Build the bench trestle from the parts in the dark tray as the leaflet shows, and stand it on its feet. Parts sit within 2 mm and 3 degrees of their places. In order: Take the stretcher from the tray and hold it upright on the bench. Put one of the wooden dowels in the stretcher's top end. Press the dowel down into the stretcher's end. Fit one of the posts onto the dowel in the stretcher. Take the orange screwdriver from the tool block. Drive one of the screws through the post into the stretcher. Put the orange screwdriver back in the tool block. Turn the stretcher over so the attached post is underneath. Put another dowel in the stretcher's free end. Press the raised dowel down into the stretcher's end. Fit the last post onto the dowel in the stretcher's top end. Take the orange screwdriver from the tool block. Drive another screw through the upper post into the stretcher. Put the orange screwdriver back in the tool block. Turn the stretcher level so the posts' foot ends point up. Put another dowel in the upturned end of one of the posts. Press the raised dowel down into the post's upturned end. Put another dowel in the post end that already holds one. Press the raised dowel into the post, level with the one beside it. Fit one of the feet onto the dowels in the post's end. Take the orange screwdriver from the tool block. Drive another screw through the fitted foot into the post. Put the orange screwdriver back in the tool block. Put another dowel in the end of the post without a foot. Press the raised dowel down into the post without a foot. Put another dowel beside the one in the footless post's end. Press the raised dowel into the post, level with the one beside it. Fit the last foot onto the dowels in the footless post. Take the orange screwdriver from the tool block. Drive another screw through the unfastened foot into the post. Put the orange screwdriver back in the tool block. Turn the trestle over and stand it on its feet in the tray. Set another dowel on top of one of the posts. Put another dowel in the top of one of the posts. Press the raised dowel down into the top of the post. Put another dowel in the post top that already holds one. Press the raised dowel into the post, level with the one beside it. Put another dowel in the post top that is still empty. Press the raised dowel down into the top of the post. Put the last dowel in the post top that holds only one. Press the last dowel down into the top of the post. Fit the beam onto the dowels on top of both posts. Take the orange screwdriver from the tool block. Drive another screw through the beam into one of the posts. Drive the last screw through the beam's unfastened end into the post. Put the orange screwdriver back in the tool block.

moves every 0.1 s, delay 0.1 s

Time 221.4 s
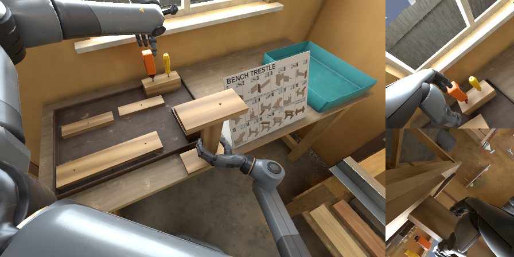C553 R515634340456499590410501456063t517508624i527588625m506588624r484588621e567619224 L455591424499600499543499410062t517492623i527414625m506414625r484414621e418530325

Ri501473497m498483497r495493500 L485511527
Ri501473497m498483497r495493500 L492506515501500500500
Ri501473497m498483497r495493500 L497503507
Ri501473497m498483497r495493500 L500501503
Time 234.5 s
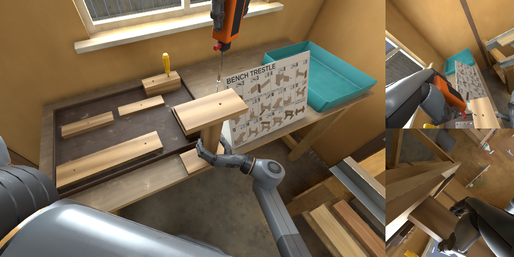C553 R514634340456499590410501456063t517508624i527587625m506588624r484588621e567619224 L516534346502600500431502427035t517481623i526430625m506429625r486437621e411505310

Ri501473497m498483497r495493500 L503508496
Ri501473497m498483497r495493500 L501503499500501500500
Ri501473497m498483497r495493500
Ri501473497m498483497r495493500
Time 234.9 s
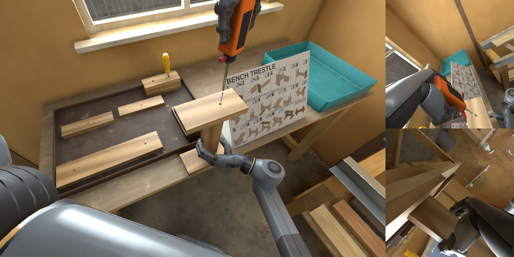C553 R514634340456499590410501456063t517508624i527587625m506588624r484588621e567619224 L518538342502600500429501429035t517481623i526430625m506429625r486437621e411506311

Ri501473497m498483497r495493500
Ri501473497m498483497r495493500
Ri501473497m498483497r495493500
Ri501473497m498483497r495493500
Ri501473497m498483497r495493500 L500500501
Ri501473497m498483497r495493500 L500503503
Ri501473497m498483497r495493500 L500504503501500499500
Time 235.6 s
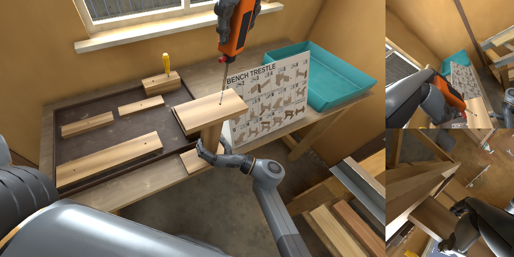C553 R514634340456499590410501456063t517508624i527587625m506588624r484588621e567619224 L518538343502600500429501430035t517481623i526430625m506429625r486437621e411506311

Ri501473497m498483497r495493500 L500503502
Ri501473497m498483497r495493500 L500502501
Ri501473497m498483497r495493500 L500503500
Ri501473497m498483497r495493500 L500505500
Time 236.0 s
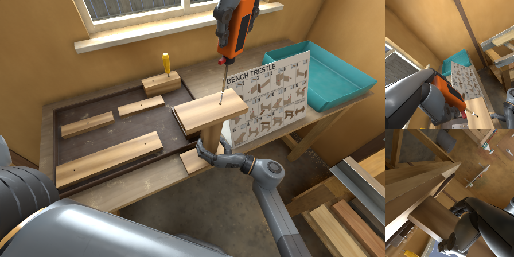C553 R514634340456499590410501456063t517508624i527587625m506588624r484588621e567619224 L518540344503600501429502430035t517481623i526430625m506429625r486437621e411507311

Ri501473497m498483497r495493500 L500505500
Ri501473497m498483497r495493500 L500506500e500499499
Ri501473497m498483497r495493500 L500507500e500499499
Ri501473497m498483497r495493500 L500508500t505459486e499501500
